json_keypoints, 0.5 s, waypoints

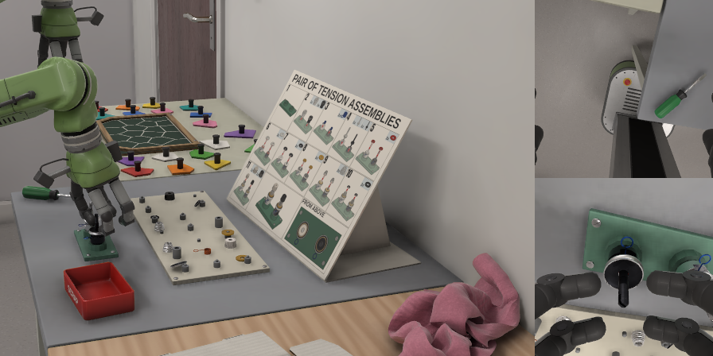R 408 -187 42, 23 7 -97, -31 95 0, 29, tips 18 -22 130, 18 23 130, -18 22 130, -18 -21 130. L 369 198 201, 0 0 -100, 20 -98 0, 126, tips 18 74 147, 18 -74 147, -18 -74 147, -18 74 147. Base. Camera 261 -1535 587, 28 90 -32, 96 -29 2
{"right": {"points": [379.9, -195.3, 158.8, 415.2, -210.2, 42.5, 400.1, -163.1, 42.3], "thumb": [18.4, -22.3, 130.1], "index": [18.4, 23.1, 130.5], "middle": [-18.4, 21.5, 130.5], "ring": [-18.4, -21.5, 130.4]}, "left": {"points": [369.5, 197.6, 321.2, 383.8, 126.3, 201.1, 354.1, 269.3, 201.4], "thumb": [18.4, 74.0, 146.6], "index": [18.4, -74.1, 146.5], "middle": [-18.4, -74.1, 146.5], "ring": [-18.4, 74.1, 146.5]}, "base": [0.0, 0.0, 0.000]}

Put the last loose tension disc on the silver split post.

{"right": {"points": [382.2, -197.3, 185.0, 416.9, -214.3, 68.9, 404.3, -167.7, 68.3], "thumb": [18.4, -22.0, 130.1], "index": [18.4, 22.0, 130.4], "middle": [-18.4, 21.8, 130.4], "ring": [-18.4, -21.7, 130.4]}, "left": {"points": [369.4, 197.6, 321.3, 383.6, 126.2, 201.1, 354.0, 269.3, 201.4]}, "base": [-0.1, -0.1, 0.000]}
